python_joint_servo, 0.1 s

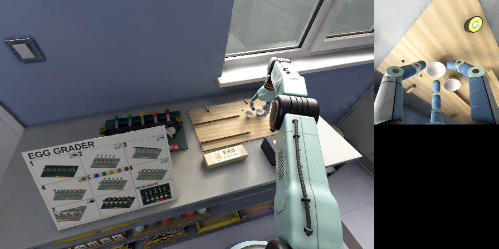R joints 30 73 27 3 76 -140, 610 -361 52, 0 0 -100, -32 95 0, 49, tips 0 -33 147, 28 16 147, -28 16 147. Torso joints 313. Base. Head -15 48. Camera 45 190 704, 65 -17 -74, -26 -97 0
arm.servo_j([0.529, 1.267, 0.475, 0.045, 1.323, -2.436])
arm.gripper.move(0.049)
arm.move_thumb(0.000, -0.033, 0.147)
arm.move_index(0.028, 0.016, 0.147)
arm.move_middle(-0.028, 0.016, 0.147)
torso.move(0.313)
base.move(0.000, 0.000, 0.000)
head.move(-0.261, 0.838)

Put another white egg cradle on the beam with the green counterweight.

arm.servo_j([0.528, 1.291, 0.473, 0.045, 1.300, -2.436])
arm.move_index(0.028, 0.017, 0.147)
